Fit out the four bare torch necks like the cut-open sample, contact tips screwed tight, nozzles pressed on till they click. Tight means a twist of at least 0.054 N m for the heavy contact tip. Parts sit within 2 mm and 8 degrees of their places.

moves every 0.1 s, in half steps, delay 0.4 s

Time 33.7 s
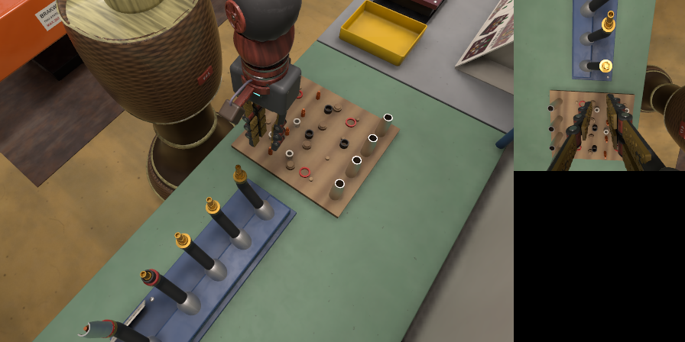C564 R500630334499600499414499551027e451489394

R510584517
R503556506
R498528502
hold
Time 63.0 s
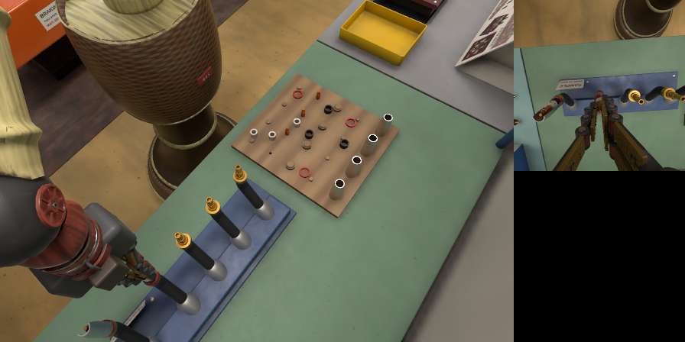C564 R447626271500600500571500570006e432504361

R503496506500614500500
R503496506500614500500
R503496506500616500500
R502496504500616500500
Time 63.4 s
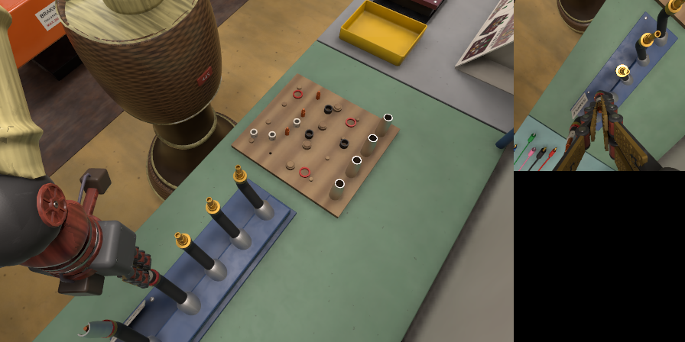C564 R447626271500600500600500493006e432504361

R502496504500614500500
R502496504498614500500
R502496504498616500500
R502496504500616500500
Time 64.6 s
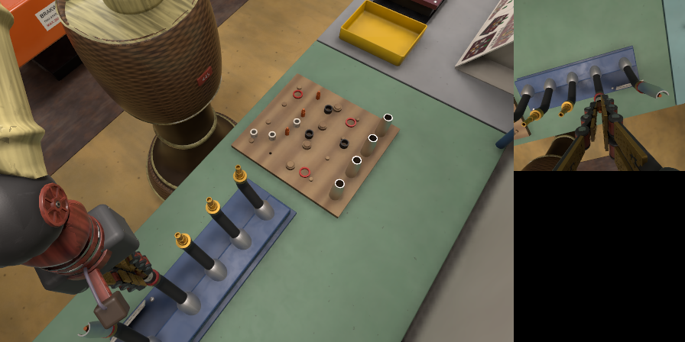C564 R448626271500600500419500442006e432504361

hold
R498494502500492500500
R500494504500454500500
R500496504500412500500
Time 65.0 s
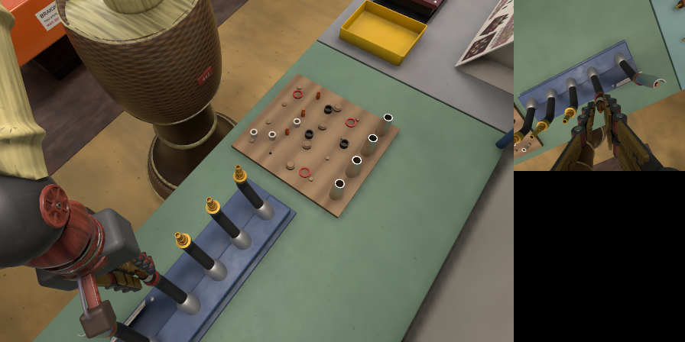C564 R448626271500600500412500453018e432505361

R500498504500390500500
R498496504500386500500
R498496504500384498500
R498496504500384498500
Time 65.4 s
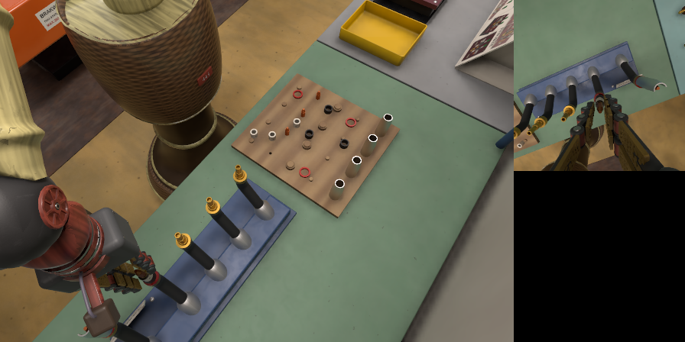C564 R448626271500600500424500435018e432505361

R498496504500386500500
R498496502500386500500
R498496502500384500500
R498496502500384500500
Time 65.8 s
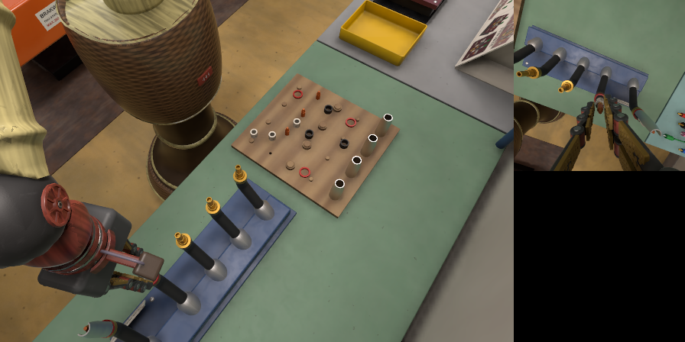C564 R448626271500600500498500400018e432504361

R498496504500386500500
R498496504500386500500
R498496502500384500500
R498496502500384500500
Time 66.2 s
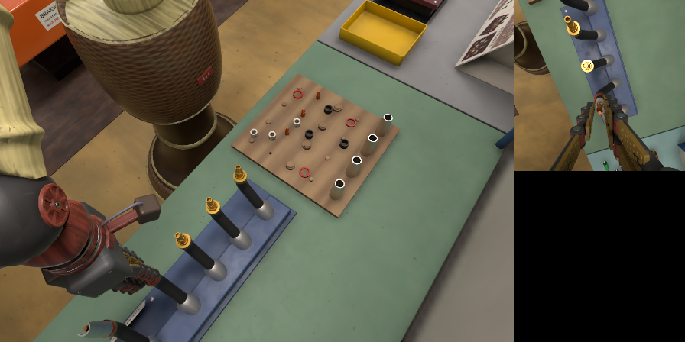C564 R448626271500600500574500432018e432504361

R498496502500386500500
R500496502500386500500
R500496502500386500500
R500496502500384500500
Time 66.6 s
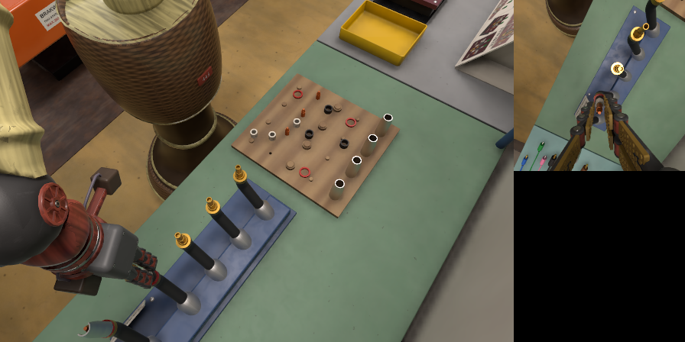C564 R447626271500600500599500510018e432504361

R500496502500384500500
R500496502500386500500
R500496502500386500500
R500496502500384500500
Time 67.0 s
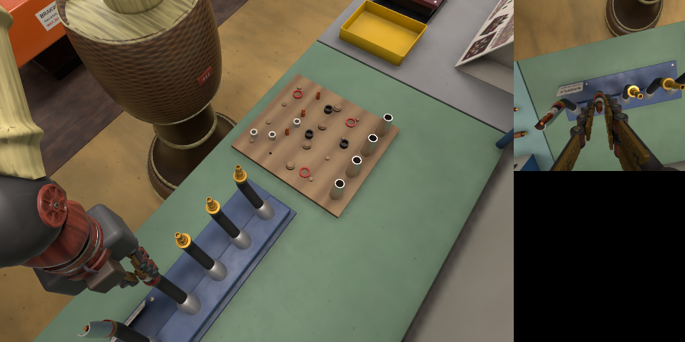C564 R447626271500600500567500574018e432504361

R500496502500384500500
R500496504500390500500
R500496504500414498500
R500496504500442498482
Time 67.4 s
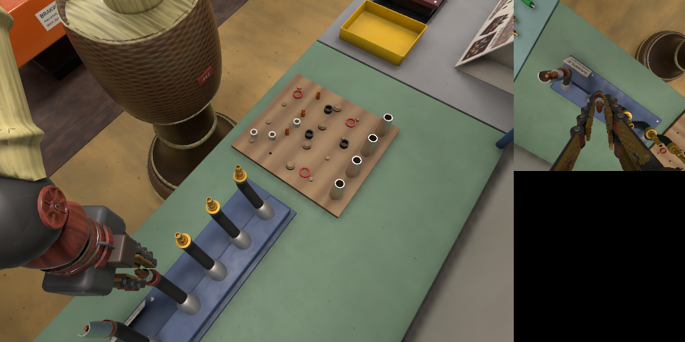C564 R447626271500600500489500599018e432505361

R500496502500470500500
hold
R500496502498498500500
R498496504
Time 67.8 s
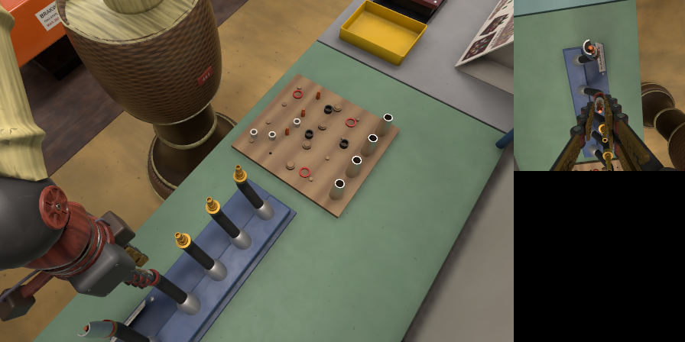C564 R448626271500600500423500564018e432505361

hold
hold
hold
hold
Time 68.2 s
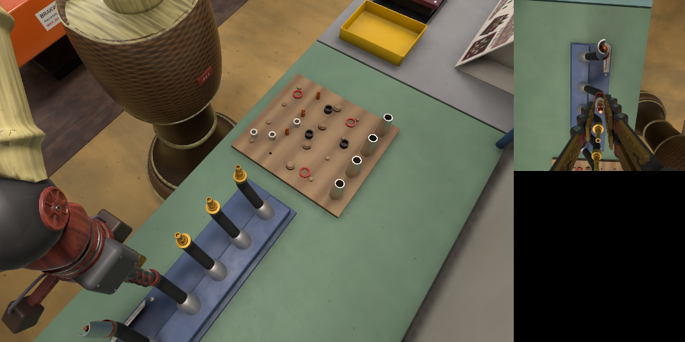C564 R448626271500600500415500553016e432505361

hold
hold
hold
R500494504500548500500
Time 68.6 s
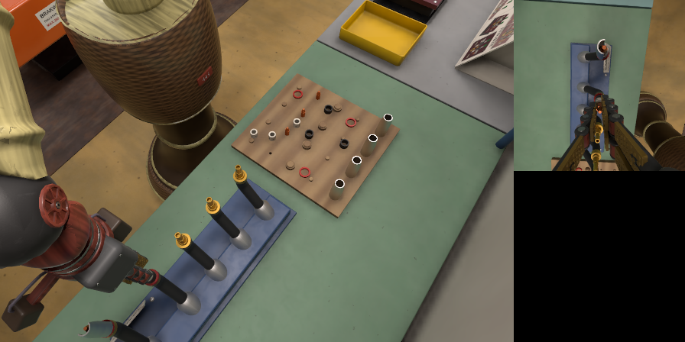C564 R448626271500600500415500553007e432505361

R498494502500594500500
R498494504500614500500
R498494504500614500500
R498494504500614500500
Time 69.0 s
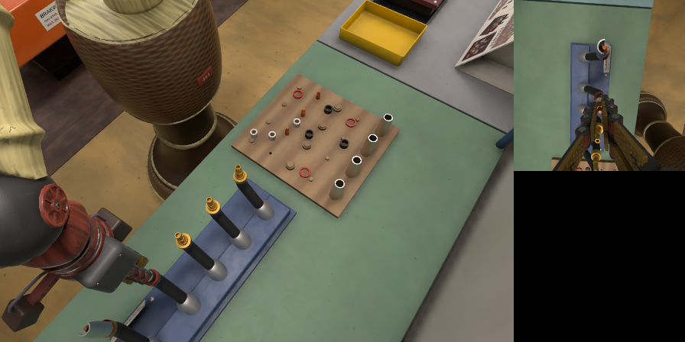C564 R448626271500600500415500553007e432504361

R498494504500614500500
R498494504500616500500
R499494506500616500500
R501494506500614500500
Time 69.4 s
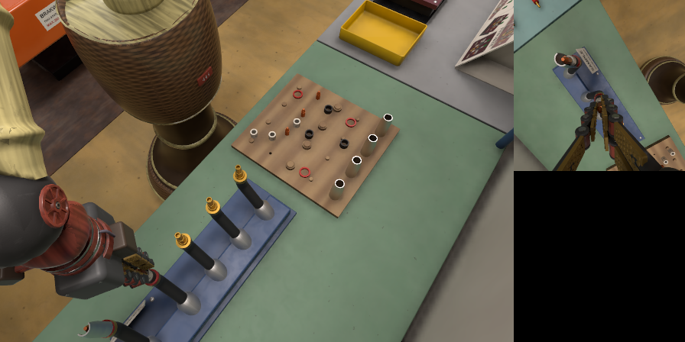C564 R447626271500600500484500599007e432504361

R501494506500614500500
R501494506500616498500
R501494506500616498500
R501494506500614500500
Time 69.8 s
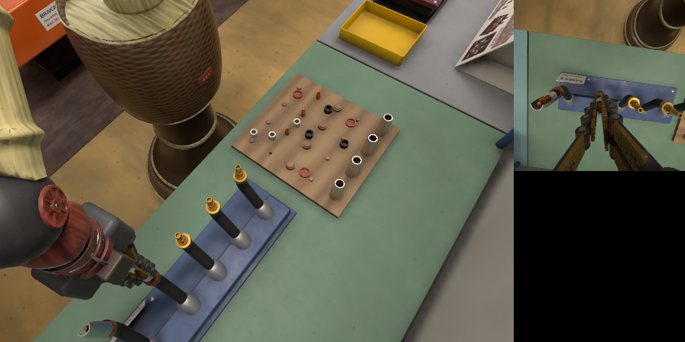C564 R447627271500600500555500583006e432504361

R503494506500614500500
R503494506500616500500
R503494506500616500500
R503494506500614500500
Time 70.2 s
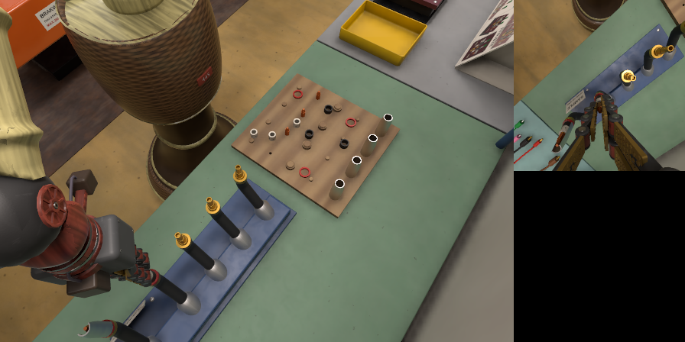C564 R447627271500600500599500514006e432504362

R502494504498614500500
R502494504498616500500
R502494504500616500500
R502494504500614500500
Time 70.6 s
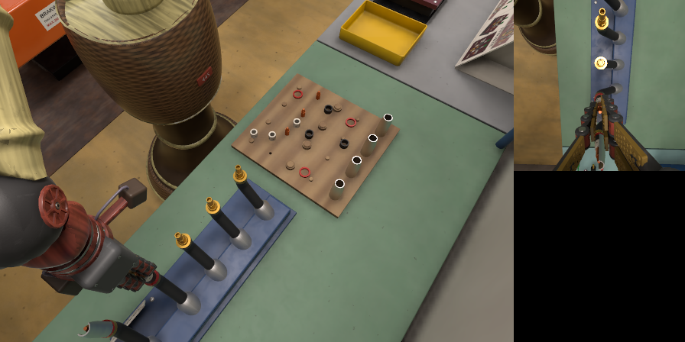C564 R447627271500600500569500428006e432504361

R502494504498614500500
R502494502498614500500
R502494502500610500500
R502494502500588500500
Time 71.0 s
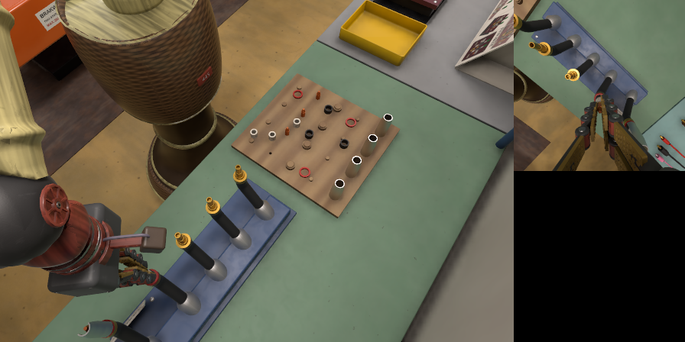C564 R447627271500600501492501400006e432505361

R502494502498560500514
R500494502498532500511
hold
hold
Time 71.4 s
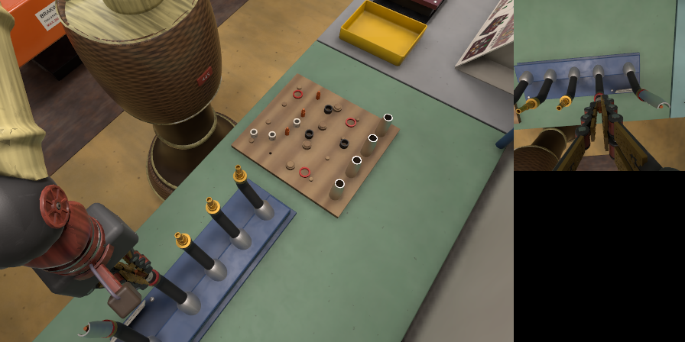C564 R448627271500600500428500430006e432505361

hold
hold
R500496504500492500500
R500496504500452500500
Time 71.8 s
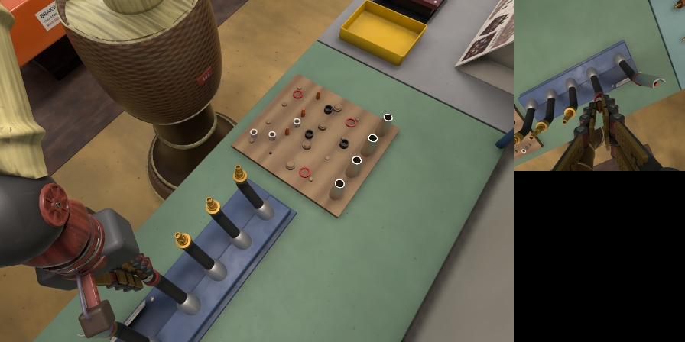C564 R448626271500600500411500454016e432504361

R500496504500410500500
R498496504500390500500
R498496504500386500500
R498496504500384500500
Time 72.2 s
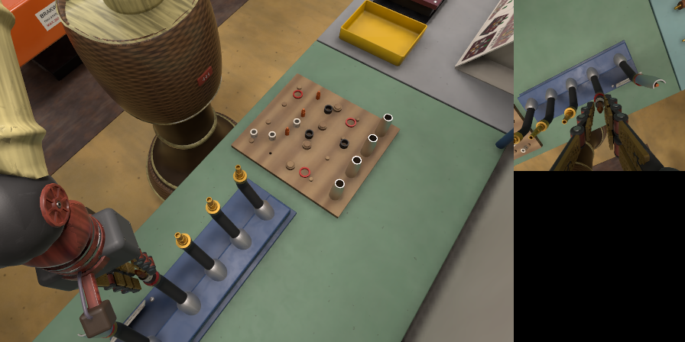C564 R448626271500600500412500452018e432505361

R498496504500384500500
R498496504500386500500
R498496504500386500500
R498496502500386500500
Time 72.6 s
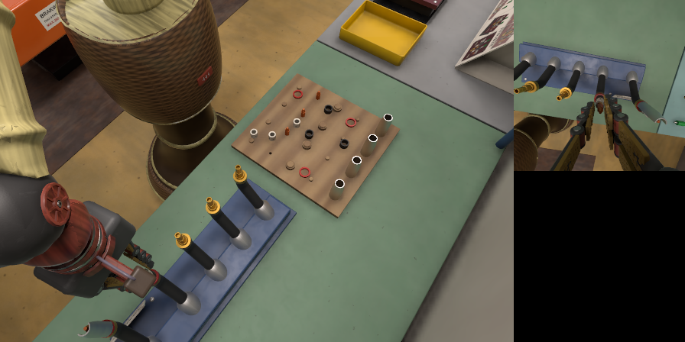C564 R448626271500600500467500406018e432504362

R498496502500386500500
R498496502500384500500
R498496502500384500500
R498496502500386500500
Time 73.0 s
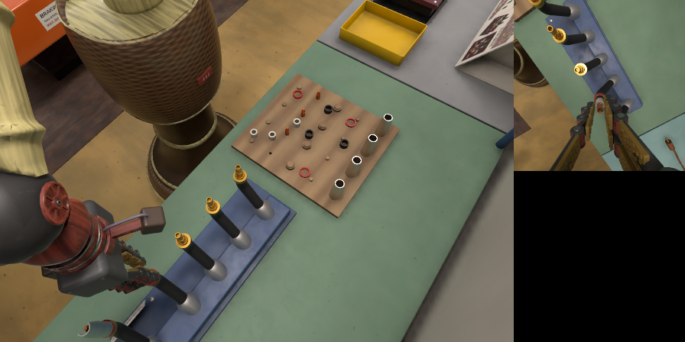C564 R448626271500600500558500418018e432504362

R498496502500386500500
R498496502500384500500
R500496502500384500500
R500496502500386500500
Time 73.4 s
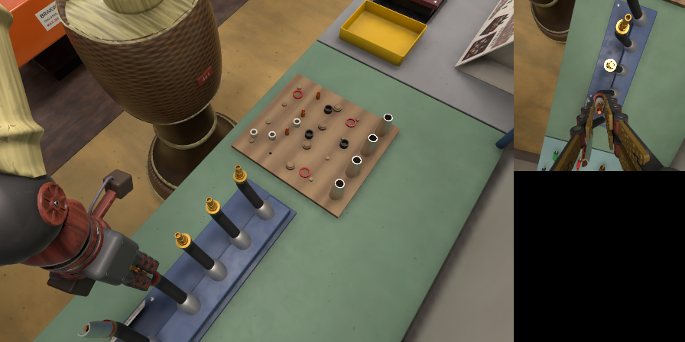C564 R447626271500600500598500479018e432504362

R500496502500386500500
R500496502500384500500
R500496502498384500500
R500496502498386500500
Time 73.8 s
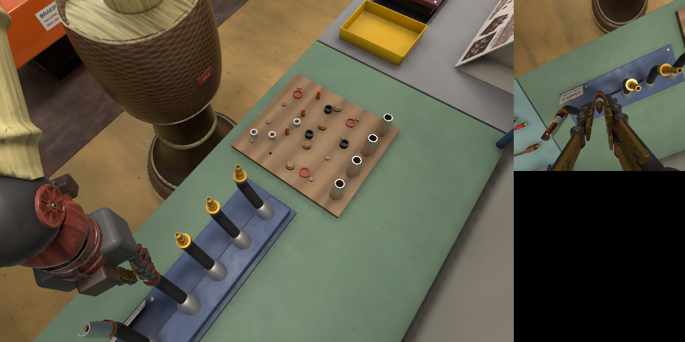C564 R447626271500600500581500559018e432505361

R500496504500386500500
R500496504500386500500
R500496502500390500500
R500496502500412500500
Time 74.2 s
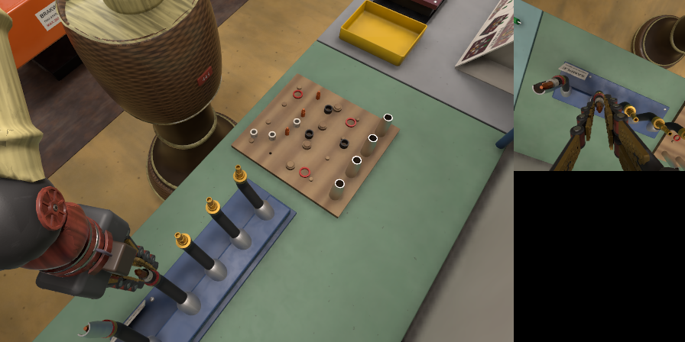C564 R447626271500600500499500600018e432505361

R500496504500440500482
R500496504500470500500
hold
hold
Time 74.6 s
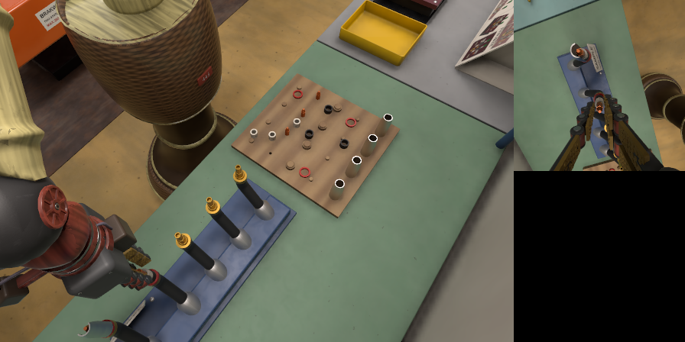C564 R448626271500600500427500569018e432505361

hold
hold
hold
hold
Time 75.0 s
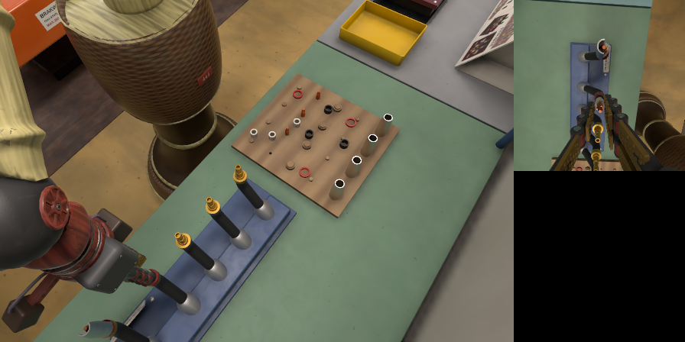C564 R448626271500600500415500553017e432505361

hold
hold
hold
hold
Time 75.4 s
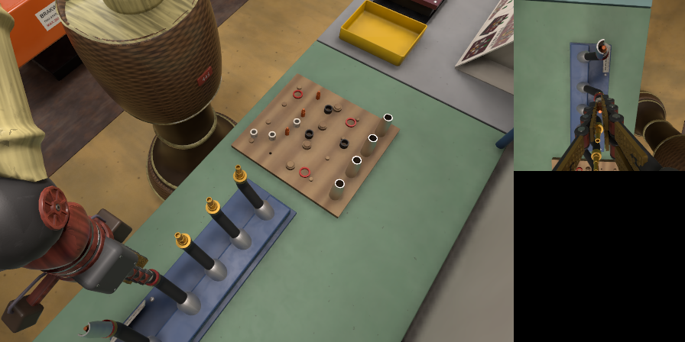C564 R448626271500600500416500554008e432505361

R500496504500546500500
R498496504500592500500
R498496504500614500500
R498496504500616500500
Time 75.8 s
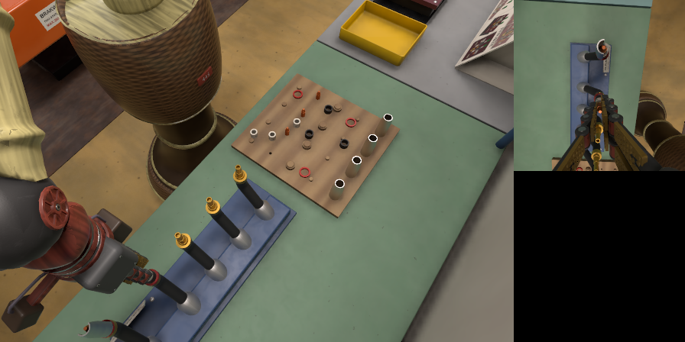C564 R448626271500600500416500554007e432505361

R498496504500614500500
R498496504500614500500
R498496504500614500500
R499496506500616500500
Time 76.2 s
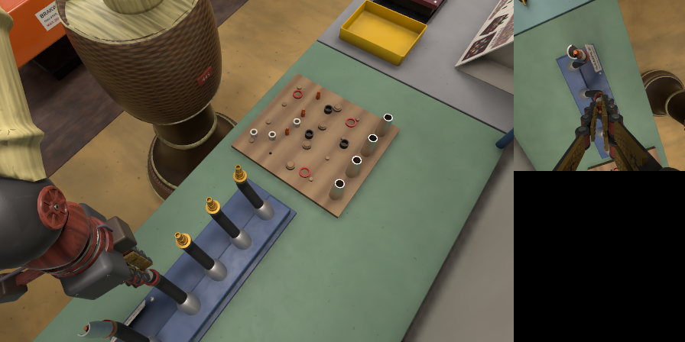C564 R448626271500600500465500593007e432505361

R501496506500616500500
R501496506500614500500
R501496506500614500500
R501496506500616500500
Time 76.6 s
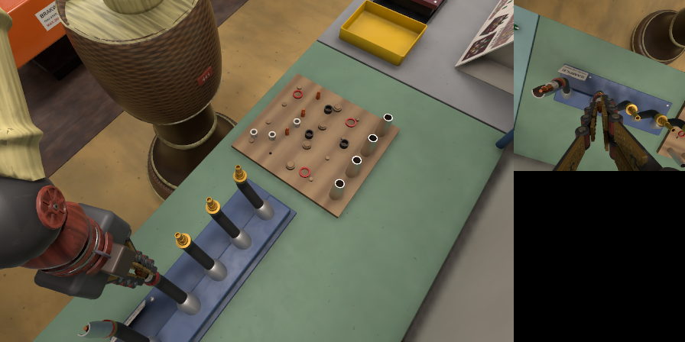C564 R447626271500600500536500593006e432505361

R501496506500616500500
R503496506500614500500
R503496506500614500500
R503496506500614500500
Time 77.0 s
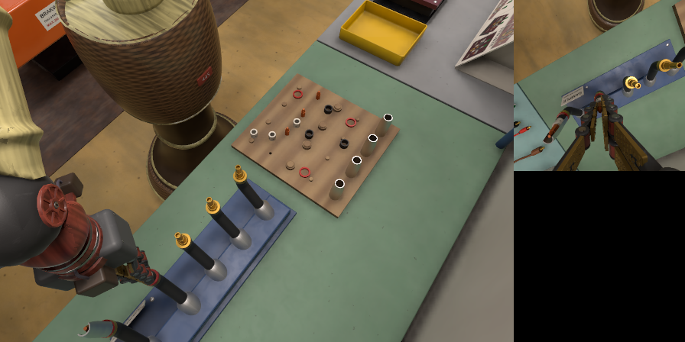C564 R447627271500600500597500525006e432504362

R503496506500616500500
R502496504500616500500
R502496504500614500500
R502496504498614500500
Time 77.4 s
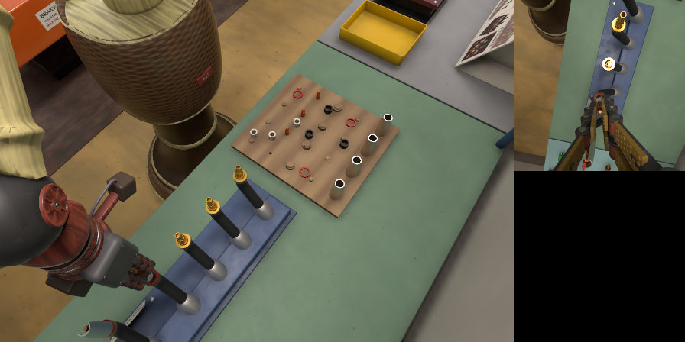C564 R447627271500600500583500444006e432505361

R502496504498616500500
R502496502500616500500
R502496502500614500500
R502496502498610500500
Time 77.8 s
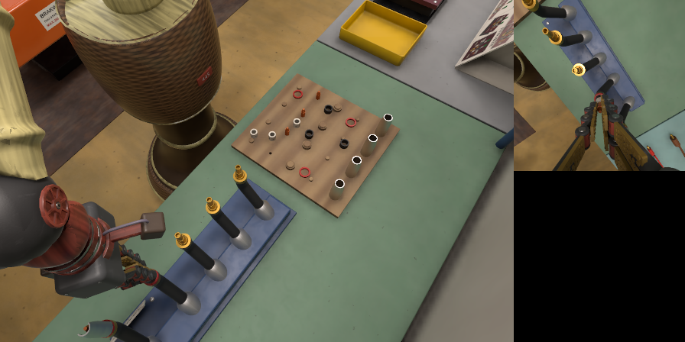C564 R447627271500600500524500403006e432505361

R502496502498588500500
R502496502500560500514
R500496502500530500511
hold
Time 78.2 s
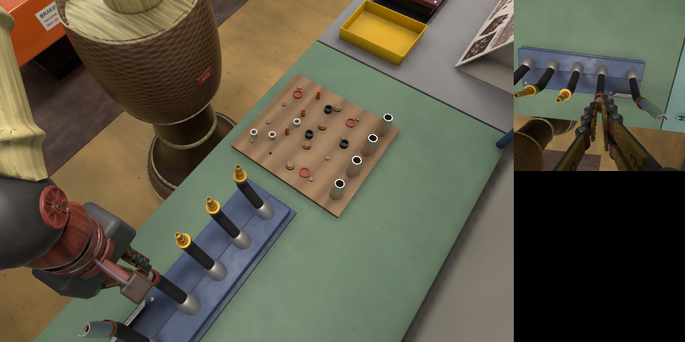C564 R448627271500600500443500418006e432505361

hold
hold
hold
R500496504500492500500
